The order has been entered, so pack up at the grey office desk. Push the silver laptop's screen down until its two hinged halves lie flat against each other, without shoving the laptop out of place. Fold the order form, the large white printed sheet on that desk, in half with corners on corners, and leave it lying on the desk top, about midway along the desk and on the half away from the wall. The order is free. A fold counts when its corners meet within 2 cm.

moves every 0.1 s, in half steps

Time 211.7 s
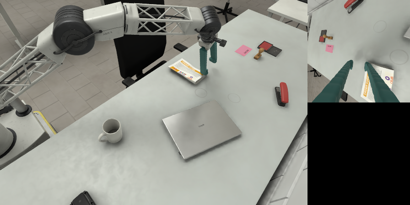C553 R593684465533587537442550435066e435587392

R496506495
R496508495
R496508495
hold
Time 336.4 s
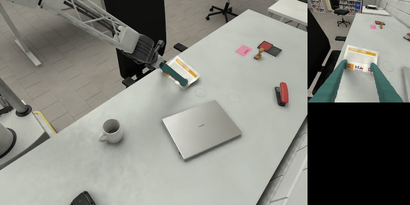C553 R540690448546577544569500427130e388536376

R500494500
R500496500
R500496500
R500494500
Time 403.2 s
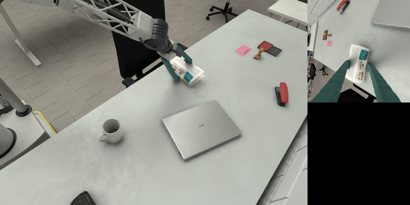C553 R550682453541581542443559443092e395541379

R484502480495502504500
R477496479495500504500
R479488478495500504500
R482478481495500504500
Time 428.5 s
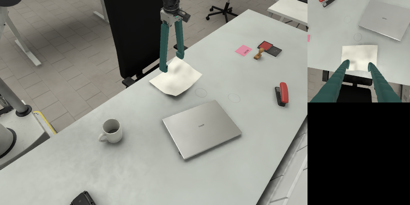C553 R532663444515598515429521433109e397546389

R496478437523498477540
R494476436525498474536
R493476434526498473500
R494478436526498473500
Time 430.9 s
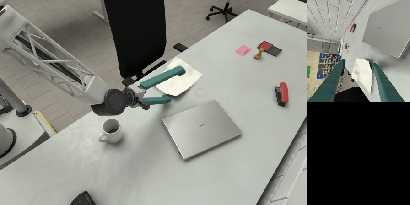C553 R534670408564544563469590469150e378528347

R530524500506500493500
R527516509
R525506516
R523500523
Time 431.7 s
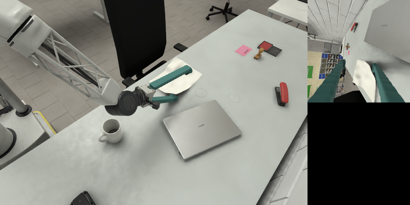C553 R544672414565541564471591471150e388534349

R515494522
R510488522
R503482520498500501500
R498478518
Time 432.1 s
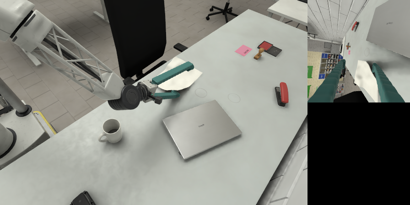C553 R546670419564542564470591470150e388534351

R498478518497500503500
R497478520
R495478521497500503500
R493480522495500504500
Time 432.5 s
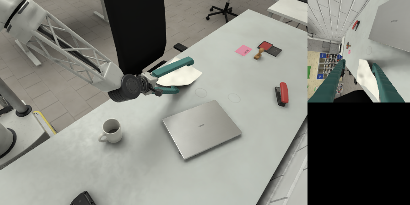C553 R545665423564544563468590469150e384532354

R490482525496500506500
R489482528496500506500
R489482528495500504500
R489482528495500504500
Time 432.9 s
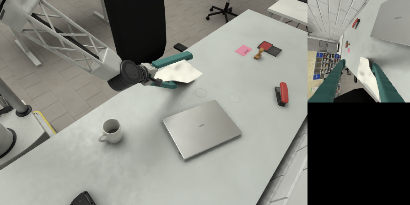C553 R543662429562549561465587466150e379529357

R491486529494500507500
R493486528494500507500
R491484529495500504500
R491484529495500504500
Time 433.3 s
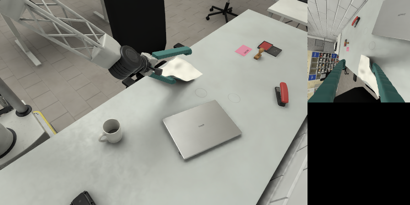C553 R541659435560553559462585463150e375527361

R494486525496500506500
R497492516
R498498505
hold
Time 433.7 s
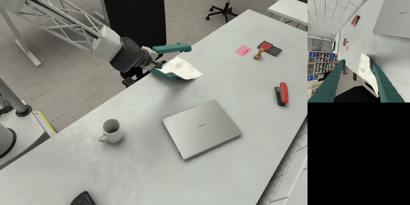C553 R541658438559556558460583461150e374526363

hold
hold
hold
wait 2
R503506486501500497500
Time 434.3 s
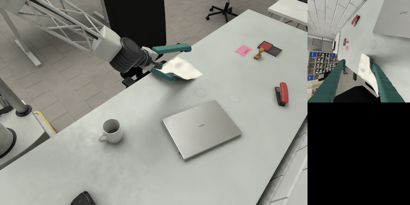C553 R541658437559556559460583461150e374526363

R507512474504500494500
R508516465506500493500
R508516465507500495500
R508514465505500496500
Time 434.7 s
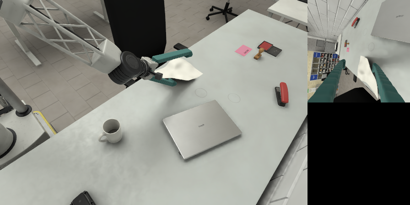C553 R543661430561551561463586465150e377528359

R510514469504500494500
R509516467504500494500
R509518467506500493500
R507518468506500493500
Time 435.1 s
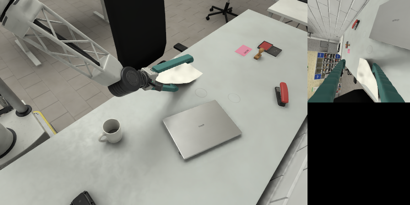C553 R544664425563547562467588467150e382530355

R507518468505500496500
R504518471505500496500
R503522473
R501522474503500497500
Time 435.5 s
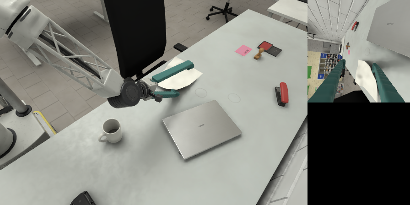C553 R545669418564543564469590470150e386533352

R498520477503500497500
R492516477503500497500
R486510473
R481504473
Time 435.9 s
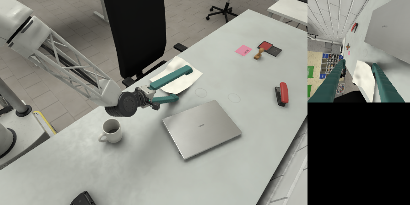C553 R544672413565540565471591472150e389534348

R478502474
R477500477
R478498474
R481488477497500503500
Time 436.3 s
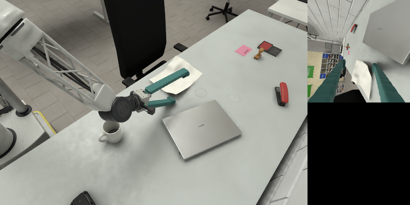C553 R539672407565541564471591472150e386533346

R480478482492500507500
R483462494488500513500
R485456501483500519500
R495456515480500520500
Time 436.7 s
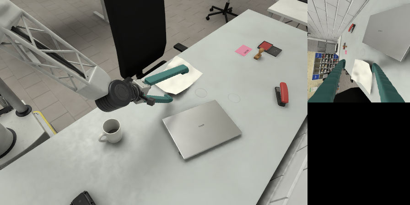C553 R536664407560552561463586464150e376527347

R503464525480500520500
R510474534479500518500
R514482539481500518500
R515488548481500518500
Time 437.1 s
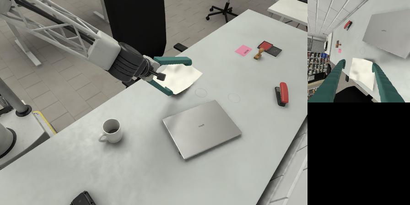C553 R538659414552567552452574453150e371524354

R519492551481500518500
R517488553481500518500
R519490553482502520500
R521492556480502520500
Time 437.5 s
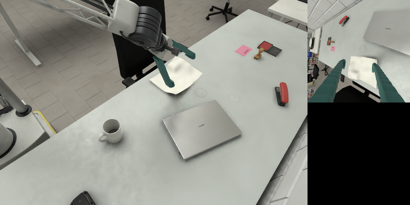C553 R542657425541581542442559443150e377528363

R523490562478500521500
R521490556480500520500
R515494541486500514500
R509496524492500507500
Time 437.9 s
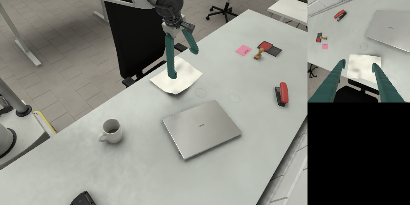C553 R546655435530591530436542436150e390537374

hold
hold
hold
hold
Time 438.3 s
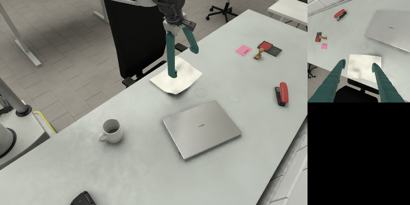C553 R546655436530591530435542436150e391538376

R503514509496498506460
R507530519489498510460
R511550530481496518460
R510550533478496521460
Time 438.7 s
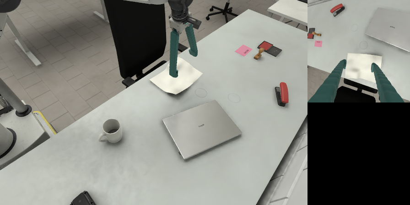C553 R547660439523594524434533432140e400546381

R512554532478496521460
R509550531481496518460
R508544527483496517461
R508548527483496517500
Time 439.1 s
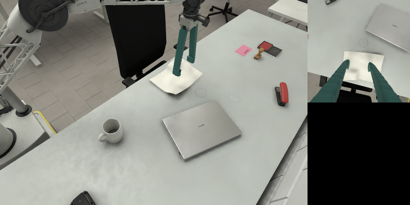C553 R550672446507599509433511427100e418566394

R508548523484498514500
R506548517487498511500
R502546512492498507500
R501548504495500504500
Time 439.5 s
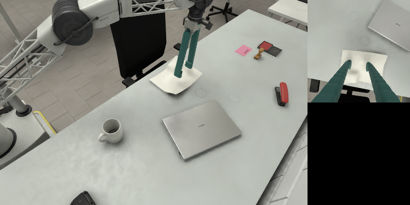C553 R551682450500600501433501425084e430586404

R500546500
R500542500
R498532501
R498522501
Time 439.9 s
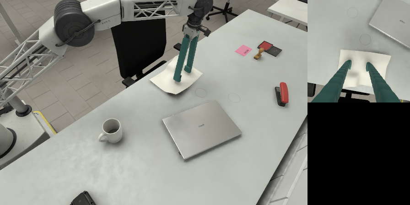C553 R551689450500600500433500426084e431587405

R498516501
R500510500
R500510500
R499508498
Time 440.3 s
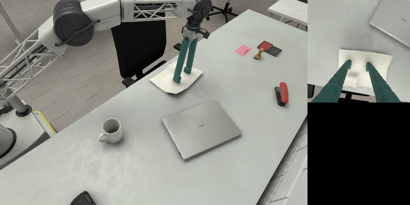C553 R551693450500600500433500426084e431587405

hold
hold
R500502500500484500500
R503500501500468500500
